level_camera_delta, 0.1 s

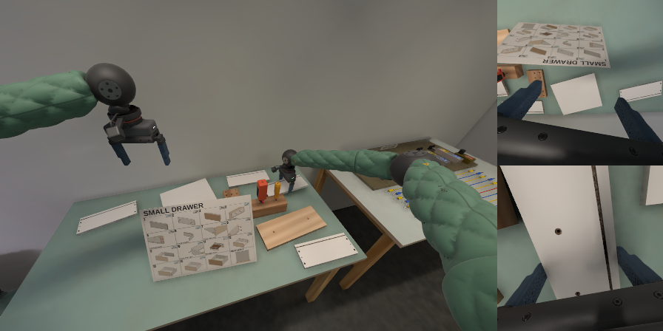R 225 761 759, 0 100 0, -36 0 93, 100. L -302 313 413, 0 100 0, -100 0 -1, 110. Base. Camera 798, 0 63 78, 100 0 0

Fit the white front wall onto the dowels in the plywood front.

R500465500500500500490 L500500499500500500500 B500500500
